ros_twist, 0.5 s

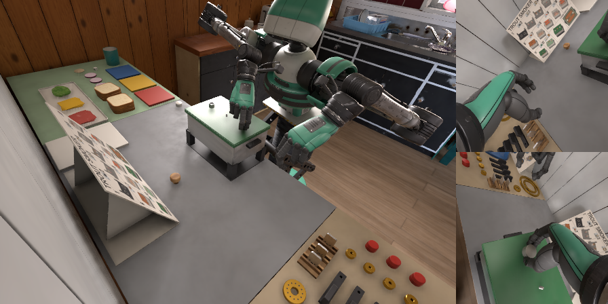R 447 156 185, 4 -2 -100, 64 76 1, 24, tips 15 25 124, 24 64 125, 7 65 125, -10 43 56, -22 41 51. L 485 405 231, 0 0 -100, -97 26 0, 45, tips 15 -17 124, 24 -77 125, 6 -76 126, -10 -40 66, -21 -39 60. Base. Camera 904 668 638, -47 -60 -65, -82 57 7

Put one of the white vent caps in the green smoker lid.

right_twist: {linear: {x: -0.001, y: 0.000, z: -0.001}, angular: {x: 0.00, y: 0.00, z: 0.00}}
right_gripper: {position: 0.029}
right_thumb: {thumb_x: -0.004, thumb_y: -0.046, thumb_z: 0.012}
right_index: {index_x: 0.003, index_y: 0.023, index_z: 0.006}
right_middle: {middle_x: 0.002, middle_y: 0.028, middle_z: 0.009}
right_ring: {ring_x: 0.000, ring_y: 0.000, ring_z: 0.000}
right_little: {little_x: 0.000, little_y: 0.000, little_z: 0.000}
left_twist: {linear: {x: 0.000, y: 0.000, z: 0.000}, angular: {x: 0.00, y: 0.00, z: 0.00}}
left_gripper: {position: 0.044}
left_thumb: {thumb_x: 0.000, thumb_y: 0.000, thumb_z: 0.000}
left_index: {index_x: 0.000, index_y: 0.000, index_z: 0.000}
left_middle: {middle_x: 0.000, middle_y: 0.000, middle_z: 0.000}
left_ring: {ring_x: 0.000, ring_y: 0.000, ring_z: 0.000}
left_little: {little_x: 0.000, little_y: 0.000, little_z: 0.000}
cmd_vel: {linear: {x: 0.000, y: 0.000}, angular: {z: 0.000}}
